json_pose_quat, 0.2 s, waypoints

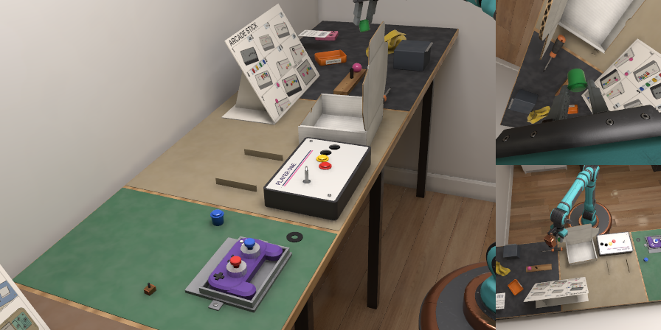R 651 -138 1156, 24 -9 -97, 43 90 2, 31. Base. Camera -313 1335 1680, 62 -61 -49, -73 -68 -8
{"arm": {"position": [0.651, -0.138, 1.156], "rotation": [0.128, 0.220, 0.967, -0.018], "gripper": 0.031}, "base": [0.000, 0.000, 0.000]}

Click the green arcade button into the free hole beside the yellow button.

{"arm": {"position": [0.646, -0.072, 1.156], "rotation": [0.134, 0.204, 0.969, -0.018], "gripper": 0.028}}
